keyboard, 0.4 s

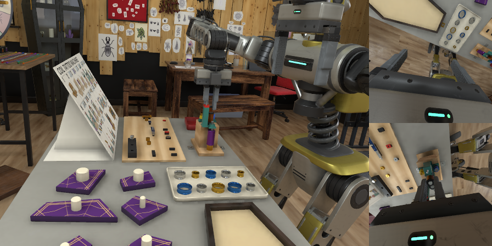R 101 236 953, 0 100 0, 99 0 16, 17. L 217 64 564, 0 100 0, -35 0 94, 110. Base. Camera 383, 2 30 95, 100 -7 0

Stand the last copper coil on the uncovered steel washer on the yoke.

R> f8 x17
